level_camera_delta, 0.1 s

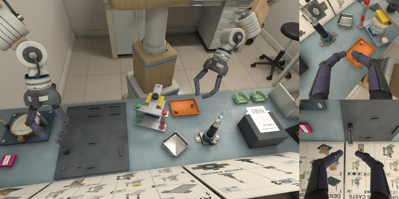R -278 487 253, 4 87 -49, 100 0 8, 30, tips 0 -24 146, 0 23 146. L 227 527 463, -39 74 -54, -81 0 59, 12, tips 0 14 147, 0 -14 147. Base. Camera 630, 3 78 63, 100 -4 0

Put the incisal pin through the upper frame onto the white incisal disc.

R502500501500500500501t500500500i500500500 L500500500500500500499t500500500i500500500 B500500500
